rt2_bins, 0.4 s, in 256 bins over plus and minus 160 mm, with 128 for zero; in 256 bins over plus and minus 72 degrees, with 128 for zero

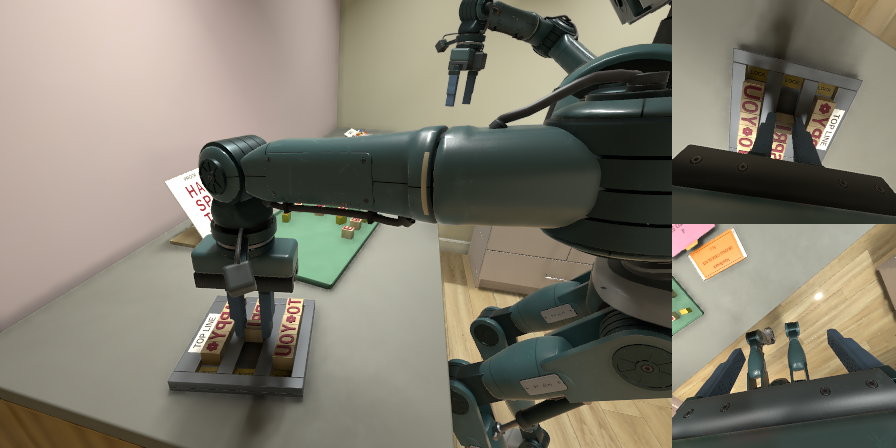R 394 -136 277, 0 0 -100, 0 -100 0, 110. L 337 605 37, 1 0 -100, 79 61 1, 23. Base. Camera 60 784 338, 57 -70 -43, -77 -64 3

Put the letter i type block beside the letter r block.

0 128 128 128 128 128 128 0 129 126 123 128 128 128 167 128 128 128
